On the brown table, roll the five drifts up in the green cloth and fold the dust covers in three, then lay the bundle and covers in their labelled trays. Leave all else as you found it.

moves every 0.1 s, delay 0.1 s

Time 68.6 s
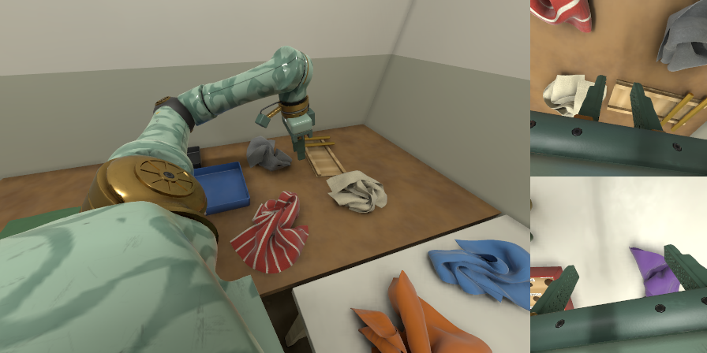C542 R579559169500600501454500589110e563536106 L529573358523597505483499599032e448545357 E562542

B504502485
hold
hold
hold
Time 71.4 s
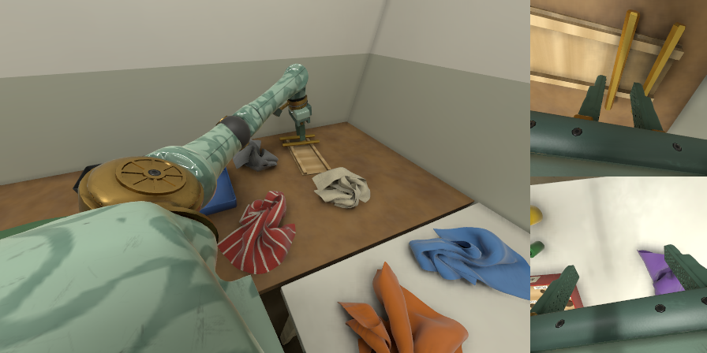C542 R579559169500600500454500589110e564536106 L541590412523597504482500598032e482556357 E562542

L501505500500499501500
L502511500499499503500
L504515500499500503496
L504514500500500502500
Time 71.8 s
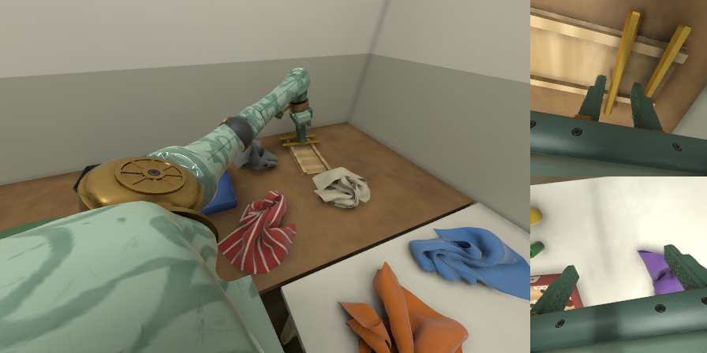C542 R579559169500600500454500589110e564536106 L542594412521598504481500598031e484557357 E562542

L502510500
L501506500
L501504499
hold
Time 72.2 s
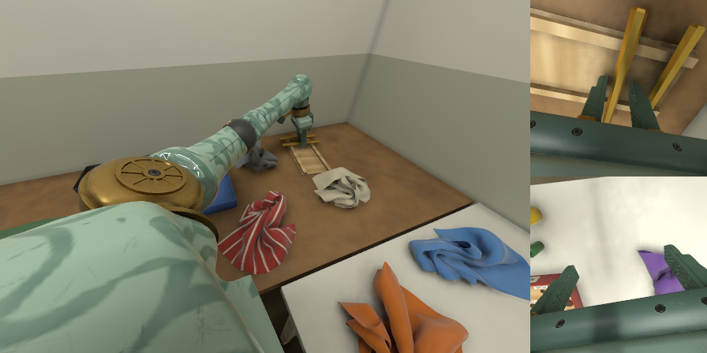C542 R579559169500600500454500589110e564536106 L543598413519598504481500598028e486558356 E562542

L500499500500500500497
L499499500500500500493
hold
L500499500500500500493
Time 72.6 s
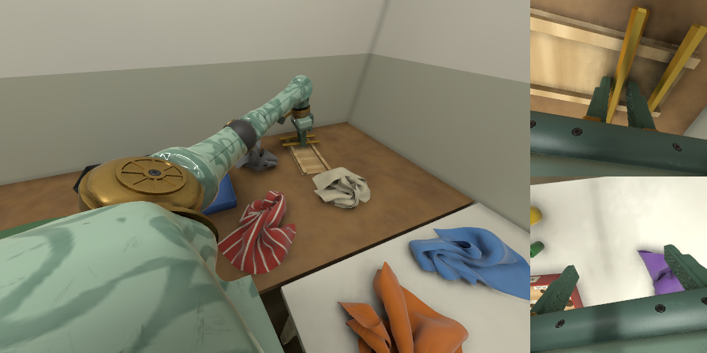C542 R579559169500600500454500589110e564536106 L543598412519598504481500598021e486558356 E562542

L500499500
L500500500500500500496
L499500500500500500494
L499500500500500500495
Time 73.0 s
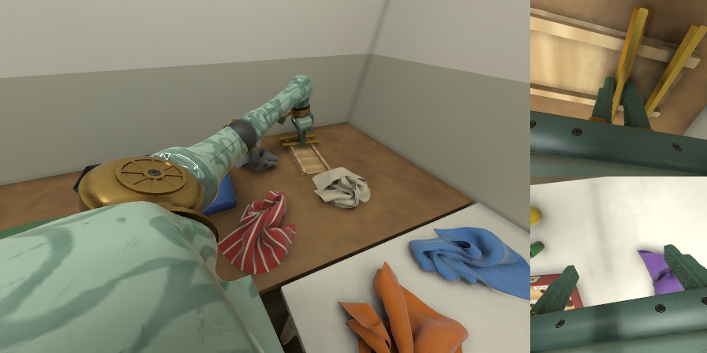C542 R579559169500600500454500589110e564536106 L543598413519598504481500598013e486558356 E562542

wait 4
L500494500
L500487500
L500476499
L498466498
L493460493500501500500
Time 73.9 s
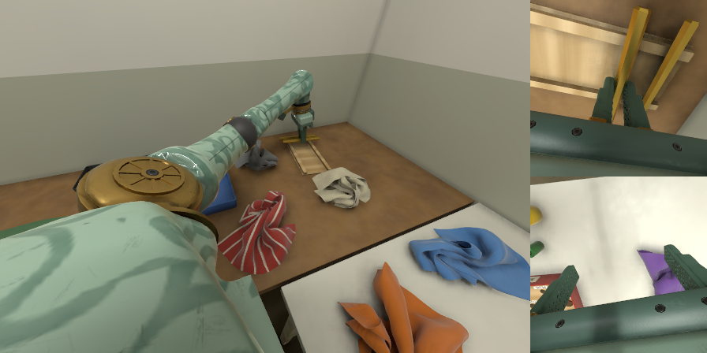C542 R579559169500600500454500589110e564536106 L543593412519598504481500598013e487556357 E562542

L486461485500503500500
L476473476500507500500
L469486468499511500500
L465494464499512500500
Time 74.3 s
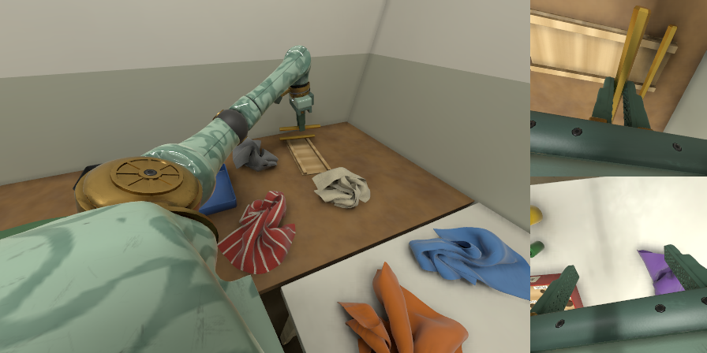C542 R579559169500600500454500589110e564536106 L537578406519598504486499599013e477553359 E562542

L464498462499512500500
L464499461498512501500
L464499462498512501500
L467498463498512501500
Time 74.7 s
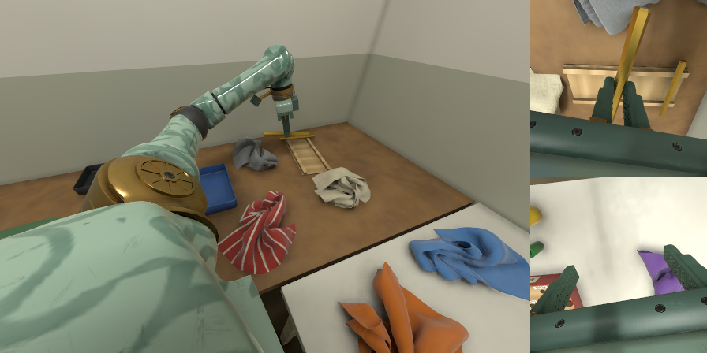C542 R579559169500600500454500589110e564536106 L522577391520598501504499600013e452549357 E562542

L469497464499511501500e454427476
L467498464499511500500e462435470
L464499464499511499500e465454467
L463499464499510500500
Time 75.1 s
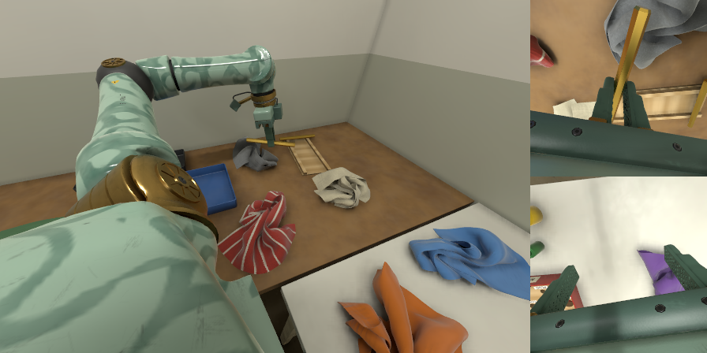C542 R579560169500600500454500589110e564536106 L508576375519598497521499598013e431522348 E562542

L463498463499511500500
L464498462499511500500
L465499463499511500500
L468499466499510501500
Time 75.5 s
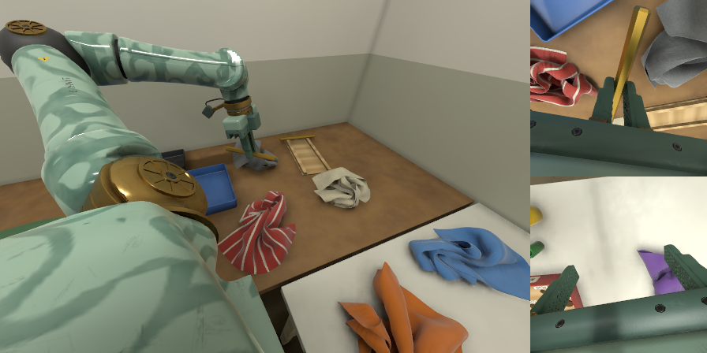C542 R579560169500600500454500589110e564536106 L492576359518598494536499593013e417511332 E562542

L472499471499509501500e479498469
L480499479499507500500
L487499487499504500500
L493499493
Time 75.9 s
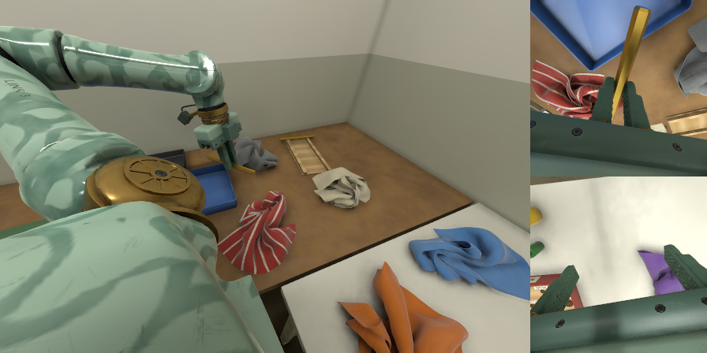C542 R579560169500600500454500589110e564536106 L480576347517598491548500587013e407509318 E562542

L498499497500501500500
hold
hold
hold
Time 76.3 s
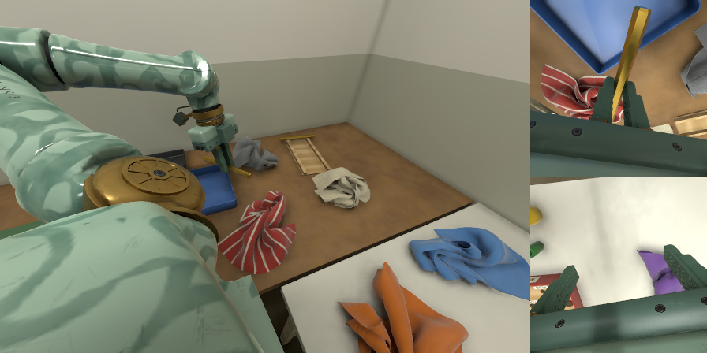C542 R579559169500600500454500589110e564536106 L478576345517598490550500587013e406509316 E562542

L499500500 B499499504
B497498513
B494497523
B491495533
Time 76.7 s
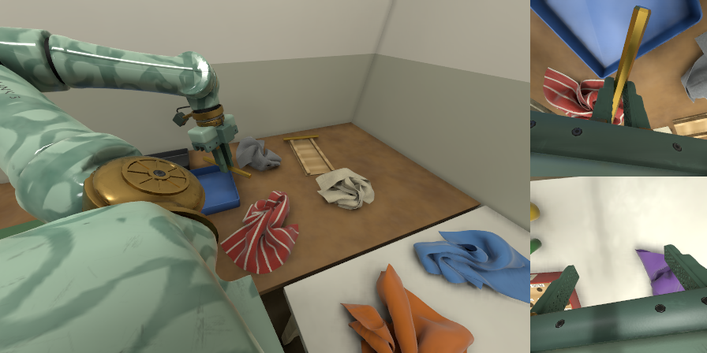C542 R579560169500600500454500589110e563536106 L478576345517598490550500587013e407509317 E562542

B489493543
B487492552
B486491559
B484489565
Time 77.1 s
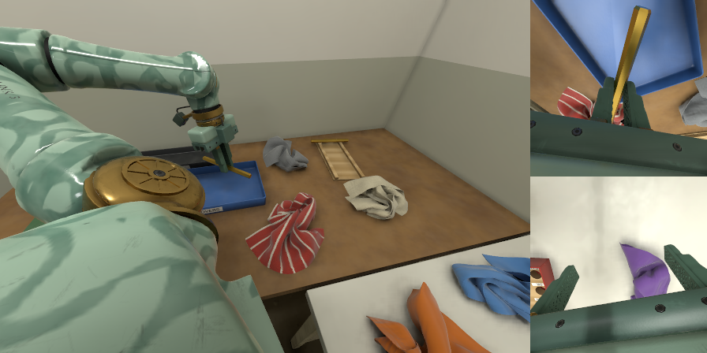C542 R579560169500600500454500589110e562536105 L478576345517598490550500587013e409509318 E562542

B483488570
B482488575
B481488577
B481487577
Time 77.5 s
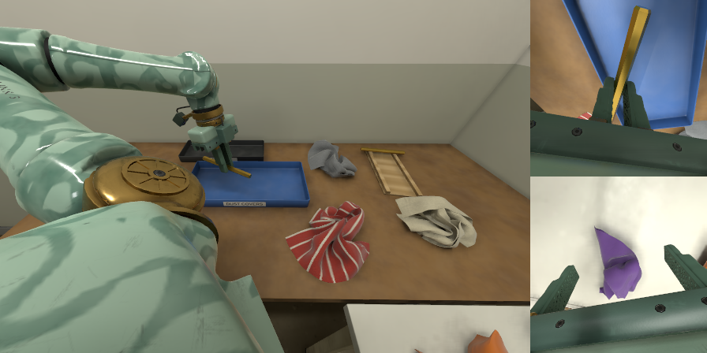C542 R579560169500600500454500589110e561536105 L478576345517598490550500587013e410509319 E562542

B481487577
B481488576
L500499500 B482488572
B484489567
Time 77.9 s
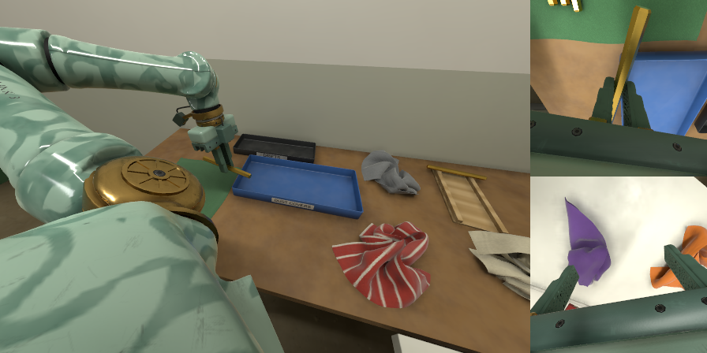C542 R579559169500600500454500589110e561536105 L478576345517598490550500587013e410509319 E562542

B485490562
B486492554
B488493546
B491494537
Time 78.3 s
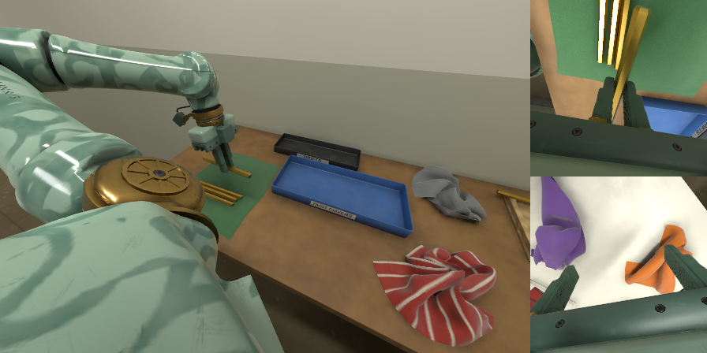C542 R579559169500600500454500589110e562536105 L478576345517598490550500587013e409509318 E562542

B494496527
B496498516
B498499506
hold
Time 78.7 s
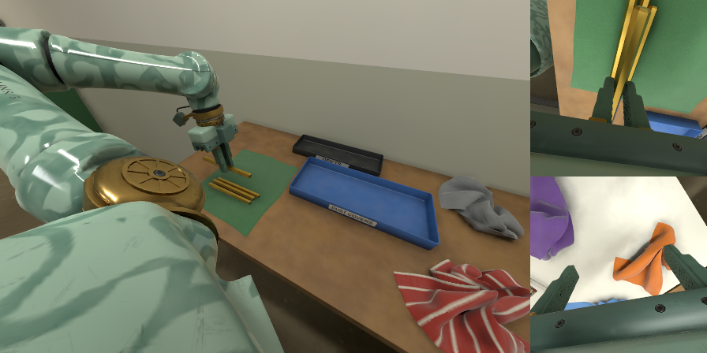C542 R579559169500600500454500589110e564536106 L478576345517598490550500587013e406509316 E562542

hold
hold
hold
L500503502
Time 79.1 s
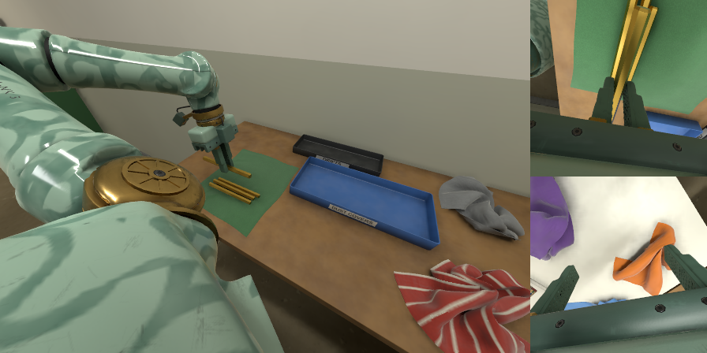C542 R579559169500600500454500589110e564536106 L478576345517598490550500587013e406509316 E562542

L501509504
L501517508
L501524511500501500500
L502529512
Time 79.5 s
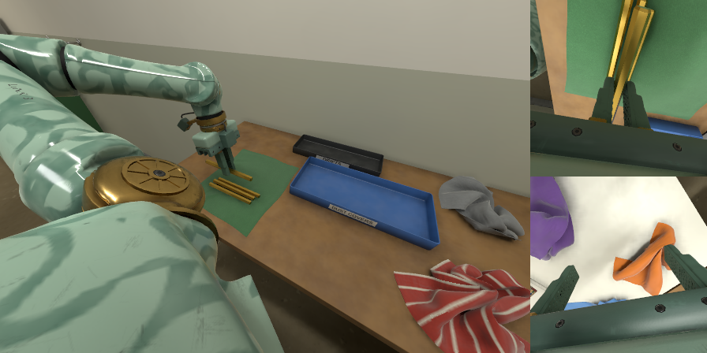C542 R579560169500600500454500589110e564536106 L479582348517598490550500586013e407511319 E562542

L502531511501501500500
L501526507
L500519502
L499512500
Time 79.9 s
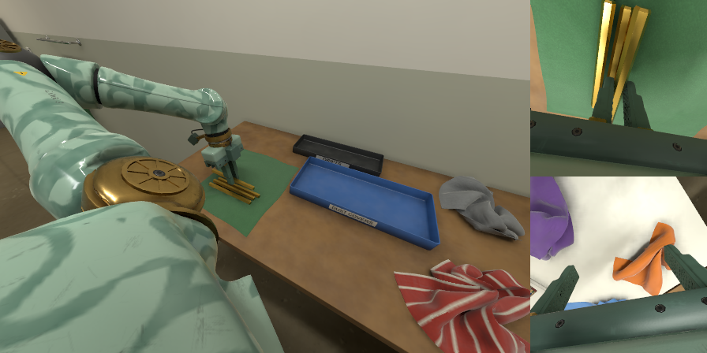C542 R579559169500600500454500589110e564536106 L480595352517598490552500586013e409516326 E562542

L499506499e500505502
L500503500
L500501500
hold
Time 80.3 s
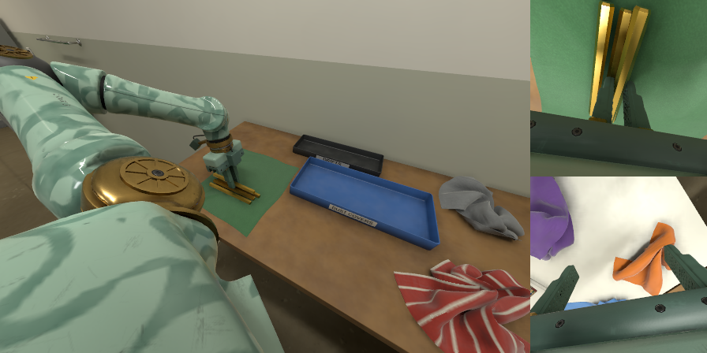C542 R579560170500600500454500589110e564536106 L480598352517598491552500586013e410518327 E562542

hold
L499500500500500500510
L500500500500500500508
hold
hold
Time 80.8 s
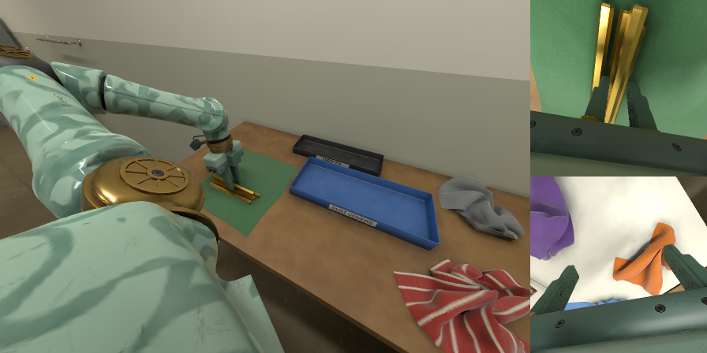C542 R579560170500600500454500589110e564536106 L480598352517598491551500586023e410518327 E562542

L499499499500500500505
hold
L500498500
L500494500
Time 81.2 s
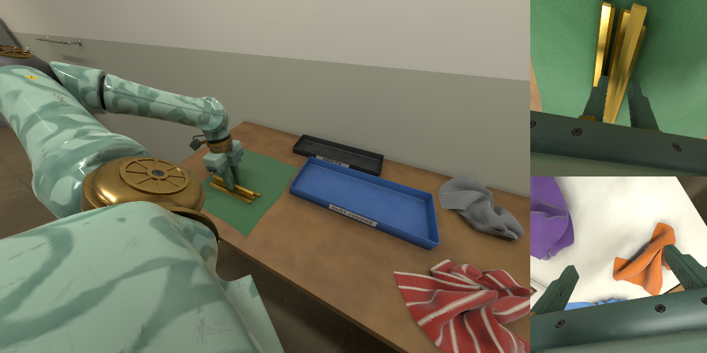C542 R579560170500600500454500589110e564536106 L480598352516598491551500586026e409518327 E562542

L500488500
L500477500
L501468500500500500503
L508464501500498500500e502492497
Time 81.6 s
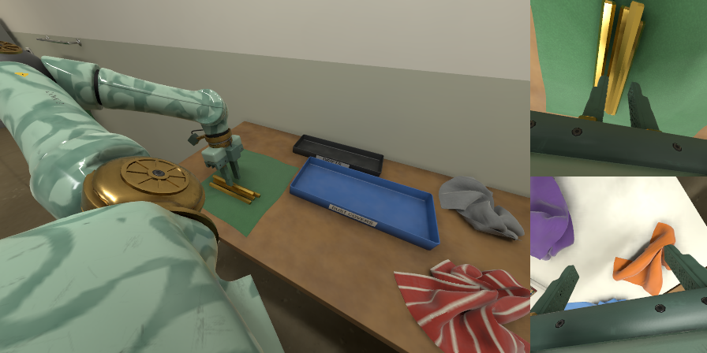C542 R579560169500600500454500589110e564536106 L480592352516598491551500586026e409516325 E562542

L517466502499494499500
L527476504499489498500
L534486505499485498500
L539493506500483497500
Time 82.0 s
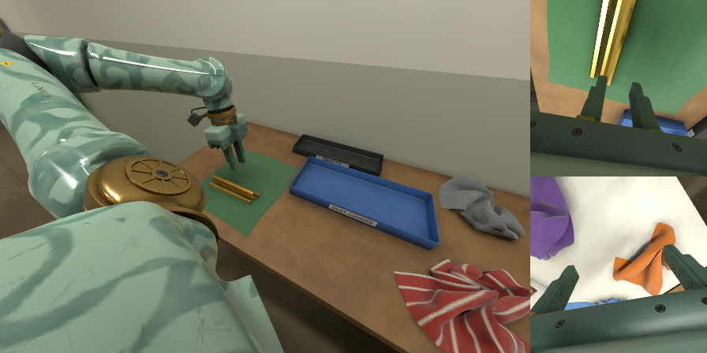C542 R579559169500600500454500589110e564536106 L487578353518598492543499590029e412512327 E562542

L541496507500482497500
L541496506500482497503e524510528
L542496506500483497500
L542496507500483497500
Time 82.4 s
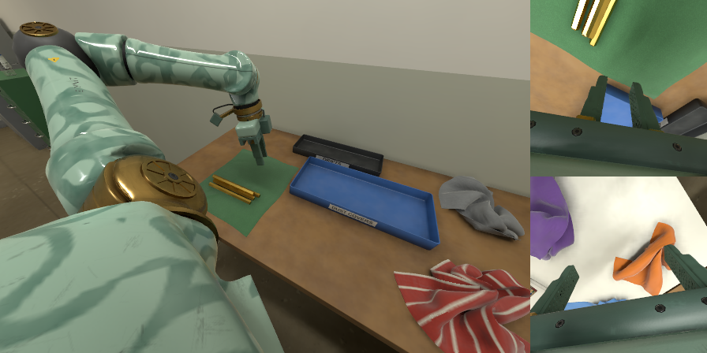C542 R579560169500600500454500589110e564536106 L504576355523597497518499598033e422513338 E562542

L540496506500483497500
L531497505500487497500
L523497503500491498500
L519497502501493498500e518523513
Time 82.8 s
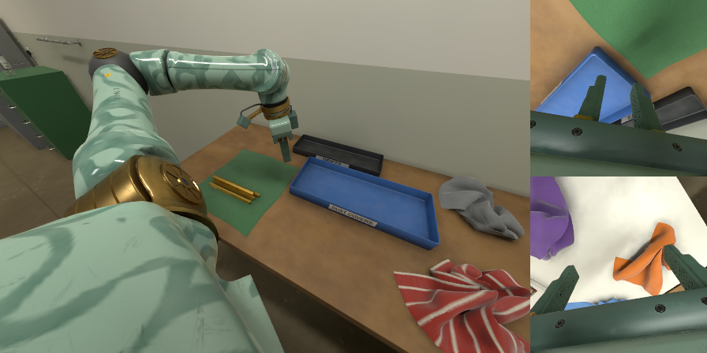C542 R579560169500600500454500589110e564536106 L521574358527596502494500600032e434522349 E562542

L516498503501493498500e513510508
L513499502500494499500e510495504
L508498500e507493502
Le503498501
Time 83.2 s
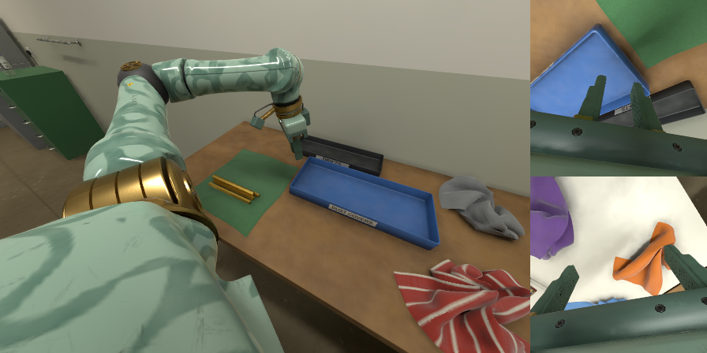C542 R579559169500600500454500589110e564536106 L528573359528596505483500599032e440526353 E562542

L501499500500500499500
L500500500
hold
hold
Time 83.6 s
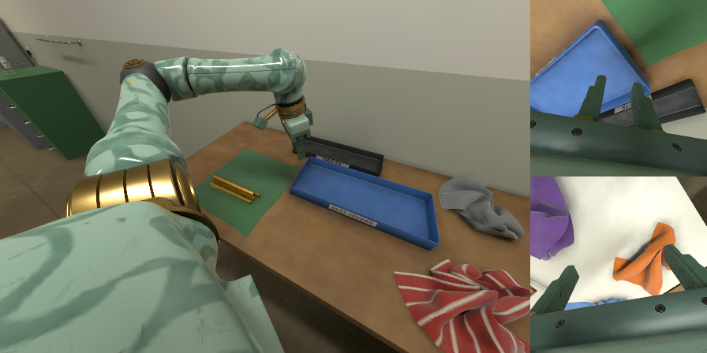C542 R579560170500600500454500589110e564536106 L529573359529596505482500598032e441526354 E562542

B501500497
B503501490
B505503479
B508505468
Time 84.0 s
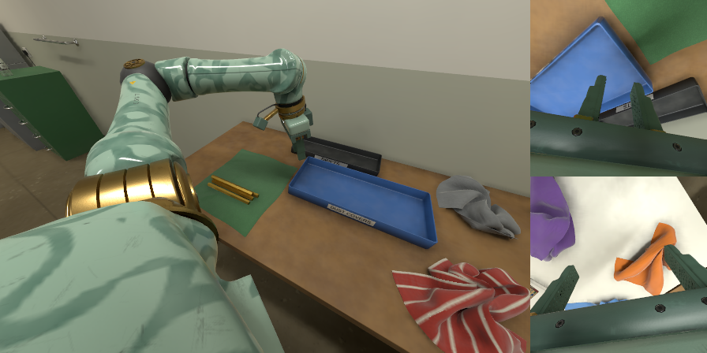C542 R579560170500600500454500589110e564536106 L529573359529596505482500598032e441526354 E562542

B511506459
B513506451
B515507443
B517508436
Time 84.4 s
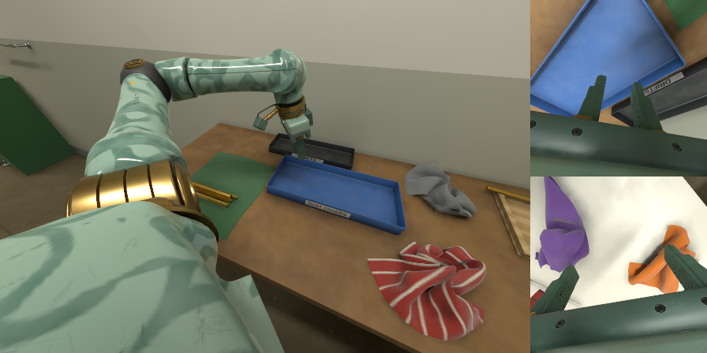C542 R579560169500600500454500589110e564536106 L529573359529596505482500598032e441526353 E562542

B519509430
B520509426
B521509424
B521509422
